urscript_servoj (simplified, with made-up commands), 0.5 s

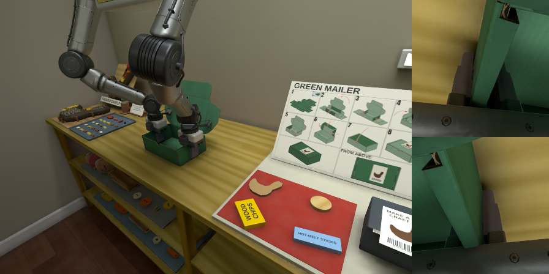R joints -44 -1 -20 93 -19 -53 33, 12 -107 24, 0 -1 -100, -12 -99 1, 9. L joints -29 19 -47 95 -13 -64 48, 39 118 29, 1 5 -100, -12 -99 -5, 19. Torso joints 751. Base. Camera -560 -604 478, 72 53 -45, 56 -82 -7
right: servoj([-0.7685, -0.0129, -0.3530, 1.6231, -0.3279, -0.9182, 0.5763])
right: rq_move(229)
left: servoj([-0.5093, 0.3265, -0.8156, 1.6496, -0.2251, -1.1171, 0.8389])
left: rq_move(205)
set_torso([0.751])
set_base([0.000, 0.000, 0.0000])

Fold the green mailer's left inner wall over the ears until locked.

right: servoj([-0.7612, -0.0153, -0.3540, 1.6000, -0.3304, -0.8993, 0.5808])
right: rq_move(232)
left: servoj([-0.5111, 0.3501, -0.8099, 1.6634, -0.1889, -1.0936, 0.8257])
left: rq_move(252)
set_torso([0.750])
set_base([0.000, 0.000, -0.0002])
